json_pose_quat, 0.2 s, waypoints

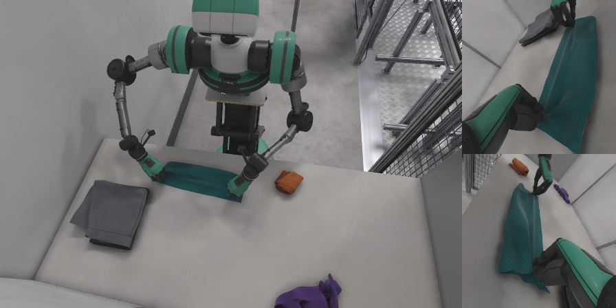R 426 -285 868, 1 1 -100, 47 88 1, 0, tips 15 43 124, 22 53 127, 3 50 125, -13 47 122, -28 49 109. L 453 77 868, 0 0 -100, -67 74 0, 0, tips 14 -45 123, 22 -51 126, 2 -50 127, -13 -47 122, -28 -49 110. Base. Camera 855 219 1950, -47 -16 -87, -20 98 -8
{"right": {"position": [0.426, -0.285, 0.868], "rotation": [0.003, 0.244, 0.970, 0.005], "gripper": 0.000, "thumb": [0.015, 0.043, 0.124], "index": [0.022, 0.053, 0.127], "middle": [0.003, 0.050, 0.125], "ring": [-0.013, 0.047, 0.122], "little": [-0.028, 0.049, 0.109]}, "left": {"position": [0.453, 0.077, 0.868], "rotation": [0.000, -0.358, 0.934, -0.002], "gripper": 0.000, "thumb": [0.014, -0.045, 0.123], "index": [0.022, -0.051, 0.126], "middle": [0.002, -0.050, 0.127], "ring": [-0.013, -0.047, 0.122], "little": [-0.028, -0.049, 0.110]}, "base": [0.000, 0.000, 0.000]}

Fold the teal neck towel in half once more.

{"right": {"position": [0.426, -0.286, 0.866], "thumb": [0.020, 0.078, 0.103], "index": [0.018, 0.025, 0.113], "middle": [0.005, 0.039, 0.119], "ring": [-0.013, 0.048, 0.122]}, "left": {"position": [0.454, 0.077, 0.866], "rotation": [0.000, -0.359, 0.933, -0.002], "thumb": [0.020, -0.079, 0.102], "index": [0.018, -0.028, 0.114], "middle": [0.005, -0.036, 0.119]}}
